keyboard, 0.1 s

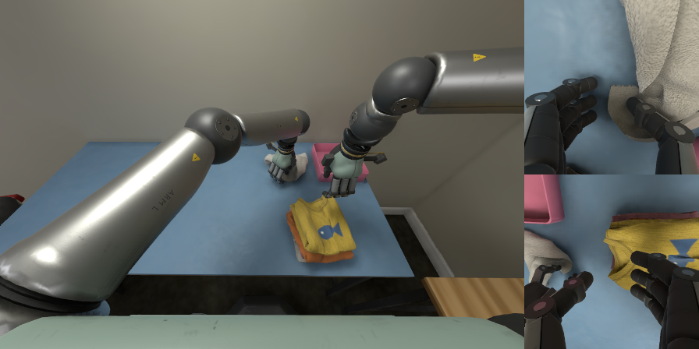R 205 413 328, -1 99 14, 10 14 -99, 45, tips 0 -32 145, 23 31 146, 0 31 146, -23 30 146. L 89 576 501, 1 100 2, 77 -2 64, 34, tips 0 27 145, 23 -25 146, 0 -25 146, -23 -25 146. Base. Head 0 49. Camera 601, 0 75 66, 100 0 0

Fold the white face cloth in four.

L> f1 x1
